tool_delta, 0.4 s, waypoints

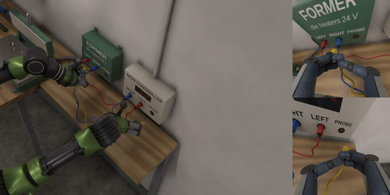R 66 841 574, 68 61 41, 69 -34 -64, 0, tips 0 -3 126, 12 2 128, -12 10 131. L -157 815 787, 38 61 70, 67 33 -66, 0, tips 0 1 126, 12 -2 129, -12 -12 130. Base. Camera 961, 9 76 64, 99 -12 0

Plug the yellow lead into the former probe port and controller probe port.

R514500515519511483500t500505497i500497498m500492495 L515550515483510517500t500488491i500511494m500512493 B500500500
